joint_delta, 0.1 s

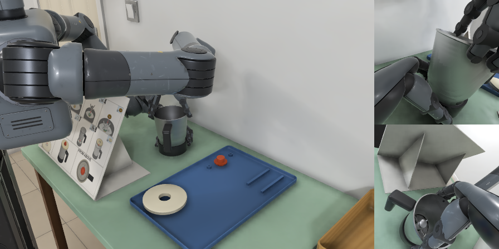R joints 80 19 -74 82 117 -77 -77, 425 138 138, 0 -1 -100, -87 50 -1, 96, tips 17 -17 120, 29 109 122, 6 107 124, -17 101 122. L joints 46 75 -103 103 35 33 81, 437 157 21, -27 -79 -55, -92 38 -8, 92, tips 15 9 123, 29 -101 125, 6 -98 126, -13 -42 57. Torso joints 678. Base. Camera 140 -845 618, 29 84 -45, 94 -35 -4

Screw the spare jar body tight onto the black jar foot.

R486526486538481564569497t501536504i498472506m500486502r500496501 L499494502495503500499485t503479504i499514503m500504500r500499499 B500500500
